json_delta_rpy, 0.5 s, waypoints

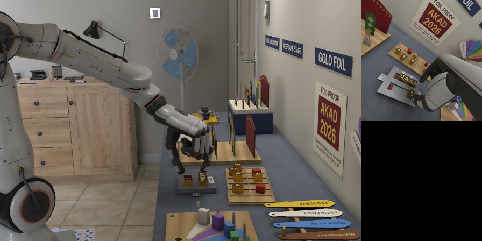R 513 125 873, 4 -4 -100, 90 -44 6, 24, tips 23 35 177, 23 99 178, 9 63 96, -14 59 83, -32 59 76. Base. Camera 86 -990 1298, 33 92 -23, 94 -34 -3

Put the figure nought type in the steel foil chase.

{"arm": {"position": {"x": 85.1, "y": -68.3, "z": 5.4}, "rotation": {"roll": 1.3, "pitch": -0.1, "yaw": -38.7}, "grip": 0.14, "thumb": {"thumb_x": -1.8, "thumb_y": 3.0, "thumb_z": -0.1}, "index": {"index_x": -1.6, "index_y": -3.5, "index_z": 0.1}, "middle": {"middle_x": -1.0, "middle_y": -1.1, "middle_z": 9.4}, "ring": {"ring_x": 0.3, "ring_y": -2.1, "ring_z": 11.0}, "little": {"little_x": 1.8, "little_y": -3.4, "little_z": 8.6}}, "base": {"forward": 0.0, "left": 0.3, "turn_left": 0.0}}
